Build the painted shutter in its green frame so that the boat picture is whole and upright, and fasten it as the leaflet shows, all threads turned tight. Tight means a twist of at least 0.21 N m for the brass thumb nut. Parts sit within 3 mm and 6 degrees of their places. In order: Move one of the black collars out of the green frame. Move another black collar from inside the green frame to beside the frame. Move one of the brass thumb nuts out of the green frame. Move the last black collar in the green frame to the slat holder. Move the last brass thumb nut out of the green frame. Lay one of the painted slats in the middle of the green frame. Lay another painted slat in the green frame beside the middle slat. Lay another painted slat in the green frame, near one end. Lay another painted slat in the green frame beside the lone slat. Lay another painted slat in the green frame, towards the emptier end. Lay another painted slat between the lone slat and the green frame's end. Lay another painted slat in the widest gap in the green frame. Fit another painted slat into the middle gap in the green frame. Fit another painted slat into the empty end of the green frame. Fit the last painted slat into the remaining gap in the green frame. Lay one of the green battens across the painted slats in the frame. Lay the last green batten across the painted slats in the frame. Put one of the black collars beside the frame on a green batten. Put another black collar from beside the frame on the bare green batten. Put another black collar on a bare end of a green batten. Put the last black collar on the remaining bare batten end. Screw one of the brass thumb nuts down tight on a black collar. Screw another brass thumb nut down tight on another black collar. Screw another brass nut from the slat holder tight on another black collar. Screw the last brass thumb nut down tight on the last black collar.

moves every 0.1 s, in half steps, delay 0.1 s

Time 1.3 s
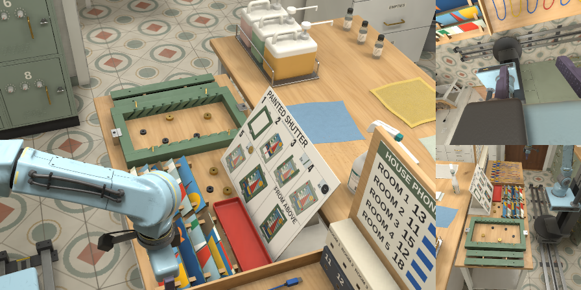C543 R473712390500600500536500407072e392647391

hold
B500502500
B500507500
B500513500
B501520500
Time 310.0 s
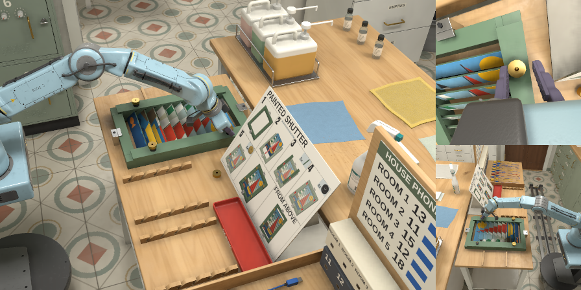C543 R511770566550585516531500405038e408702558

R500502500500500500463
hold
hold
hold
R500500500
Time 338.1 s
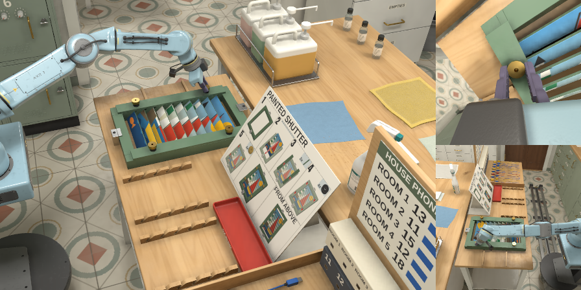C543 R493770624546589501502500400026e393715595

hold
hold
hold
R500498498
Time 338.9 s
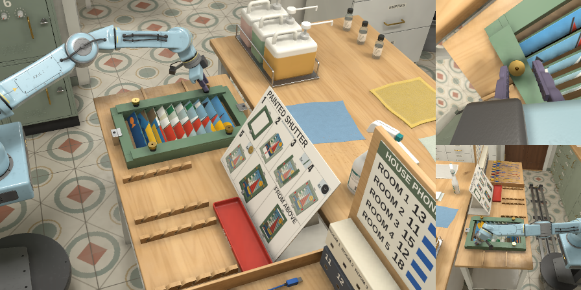C543 R493766624547588501503499400038e393714594

R507508493
R503516493500498500500
R509514492500492500500
R516510487500486500500
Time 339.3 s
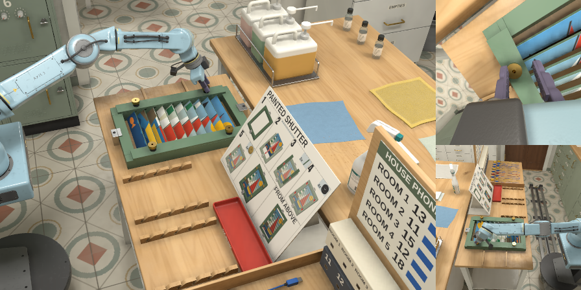C543 R494767623546589501504499400038e394715593

R517510479500482500500
R514510471500482500500
R503510469498482500500e497476492
R492510473498484500500
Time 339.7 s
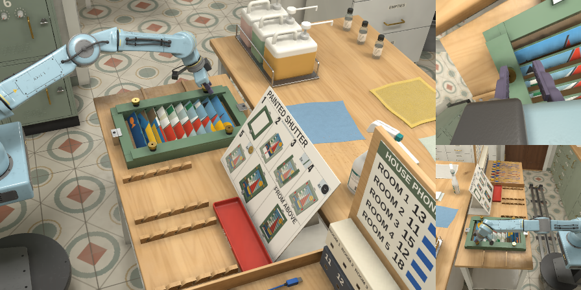C543 R496767620546589509518500402038e396712590

R483510484498484500500
R477510498498482502500
R480510513498482502500
R484510525500482502500
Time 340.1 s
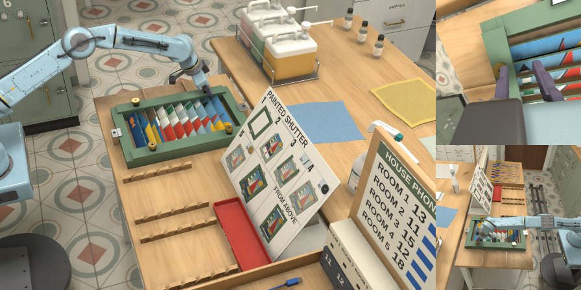C543 R493767618545588514531499405038e393704589

R495510531500480502500
R504512534501480504500
R516512524500482502500
R524512510500482502500
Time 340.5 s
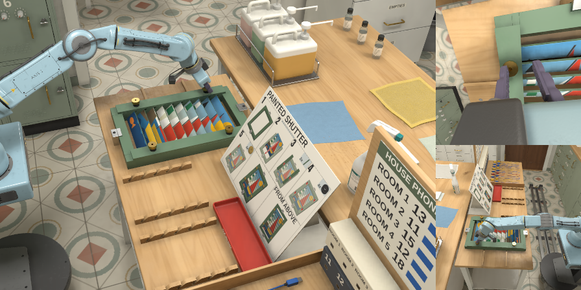C543 R493767622542589519543500410038e395706588

R523510494500482500500
R521510482500482500500
R512510474500482500500
R501510471500482498500
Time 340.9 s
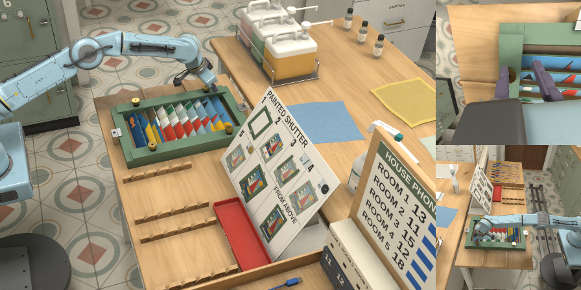C543 R496767621538589525555500417038e400710583

R490510477500482500500
R480510487498482500500
R476510502498482500500
R477510518498484502500
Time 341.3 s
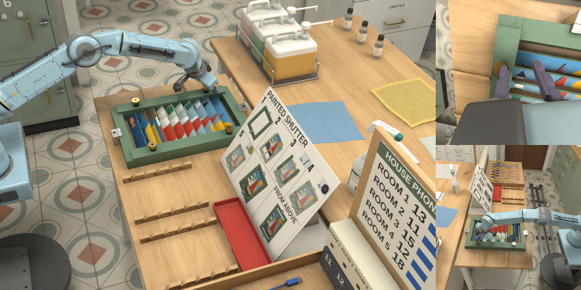C543 R493767618536588531567499426038e399703579

R486512527499490504500
R493510532
R490504528
R485498521
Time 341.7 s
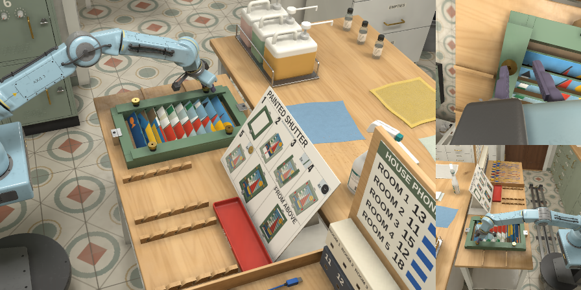C543 R491767622533589531570499429038e399704580

R486500514
R493504507
R498512500
R500516498
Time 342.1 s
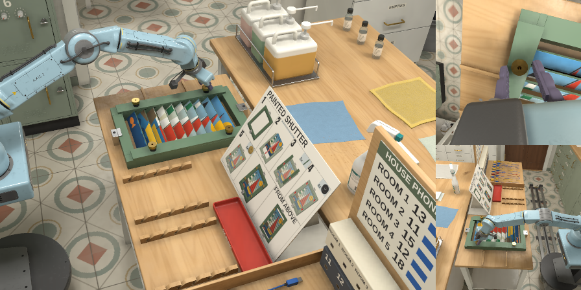C543 R489768624533589532570500429038e398703581

R505512495
R507508493
R505502495
hold
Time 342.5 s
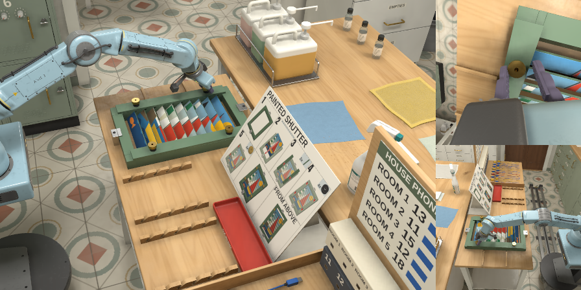C543 R490770623532589532570500429038e399704581

hold
R502500498500500498463
hold
hold
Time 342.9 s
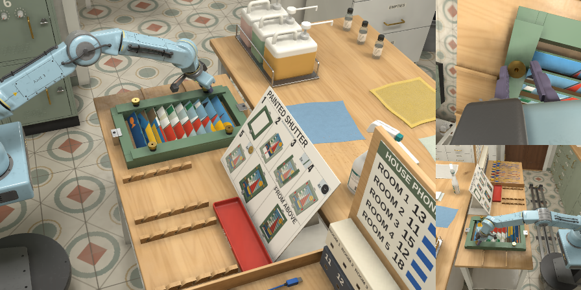C543 R490770623533589532570500429026e398704581

hold
hold
hold
hold
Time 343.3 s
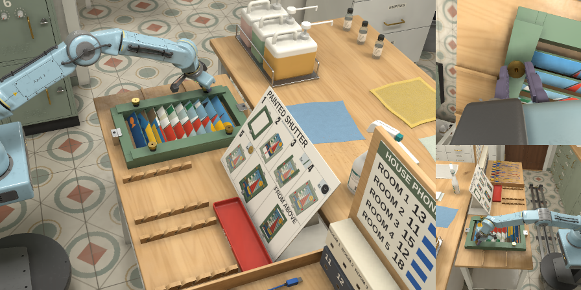C543 R490770623533589532570500429025e398704581

hold
R502500500500516500500
R504500501500530500500
R504500501500538500500
R504500501500540500500
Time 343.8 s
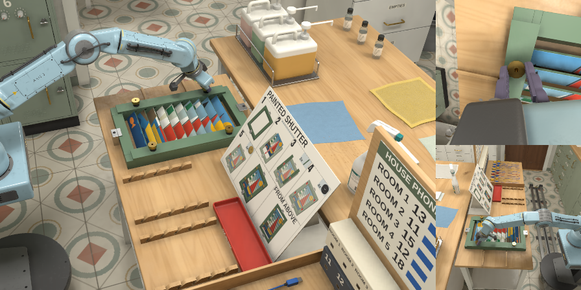C543 R491770623537589528560500420025e396704584

R504500501500542500500
R504500501500540500500
R504500499500526500500
hold
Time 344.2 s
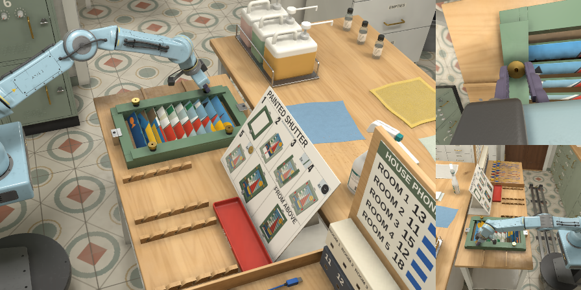C543 R491770624542589518540500408025e394707589

hold
R502500498500522500500
R504500499500538500500
R506500499500544500500
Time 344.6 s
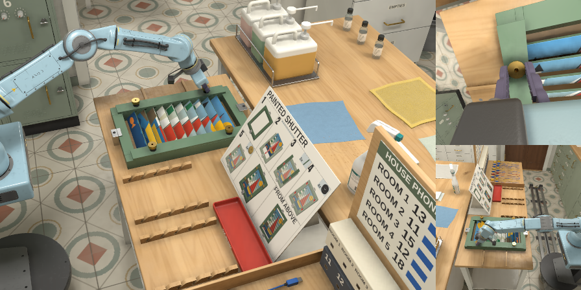C543 R492770624545589513529500404026e393709592

R506500497500540500500
R504500497500524500500
R502500498500510500500
hold
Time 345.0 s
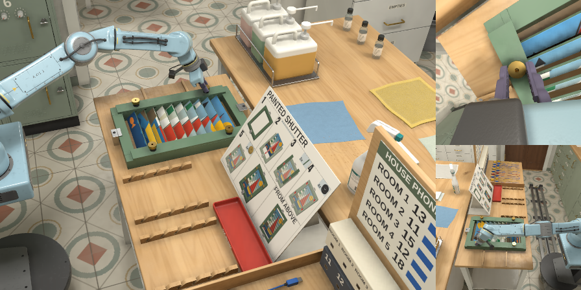C543 R492770624546589503507500400027e393714595

hold
R502500498500502500523
hold
hold
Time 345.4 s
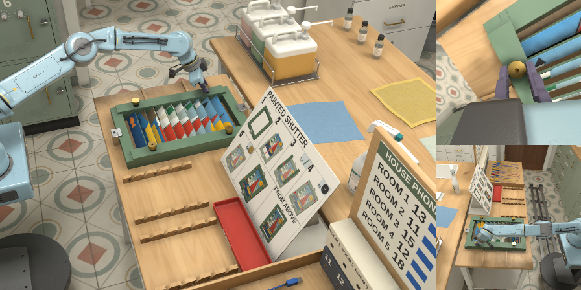C543 R492770624546589503506500400036e393714595

hold
hold
hold
R500488498
R500464500
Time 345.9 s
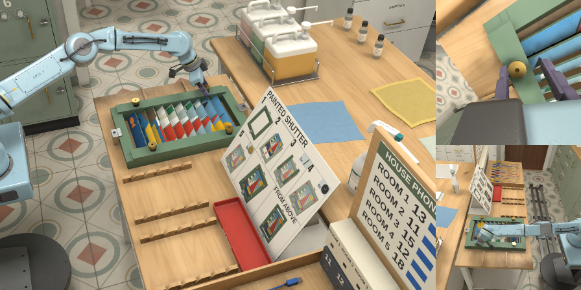C543 R492770624546589503506500400050e393714595

R488452490498498502500
R463464470499496508500e465440508
R443480459498496512500e453424510
R435480448498494512500e451414498
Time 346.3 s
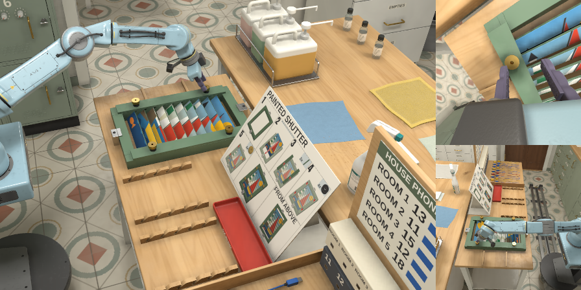C543 R487762620543590503507500400050e386702595

R427480439498494514500
R423480438497494517500
R423476438497494517500
R423478438497494517500
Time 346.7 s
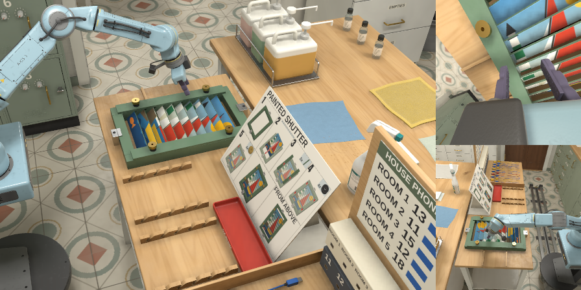C543 R472758607533594503511499401050e376684591

R423478438497494517500
R425478437497492517500
R425476437497492517500e462444466
R423476438497494517500e460448466
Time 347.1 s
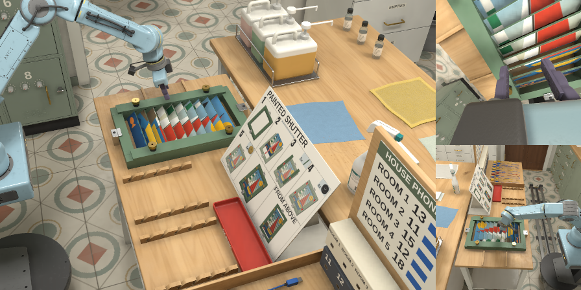C543 R457753594523597503515499401050e370673585

R425476437496494515500e461450462
R425478435497494517500e463452457
R425476437499494516500e462456456
R427476439498494514500
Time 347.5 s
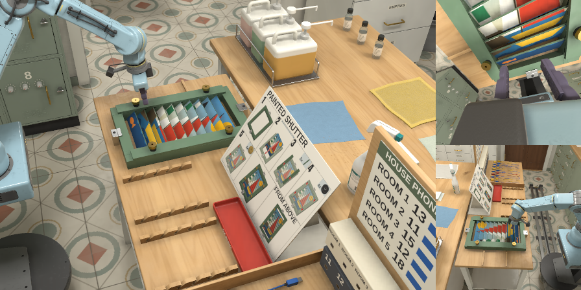C543 R438747579510599502520500402050e358658574

R432478442496494515500
R448484456496496513500
R467490471497498509500
R486496486499498504500
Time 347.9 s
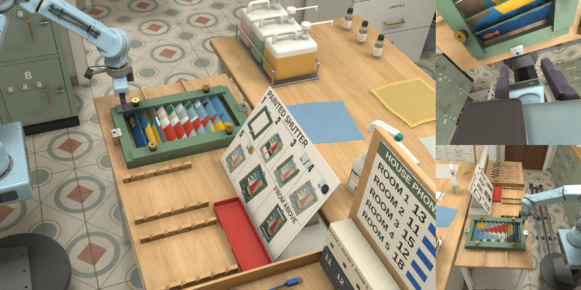C543 R425743568501600500523500403050e352653566

hold
hold
hold
hold
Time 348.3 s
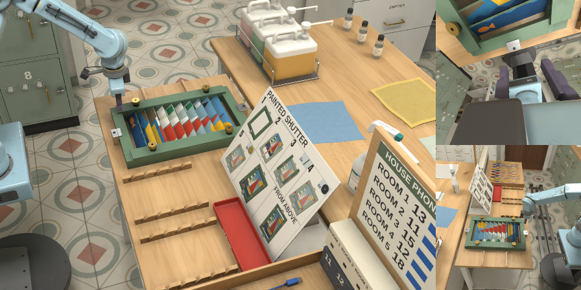C543 R424743567500600500524500403050e352652566

hold
hold
hold
hold
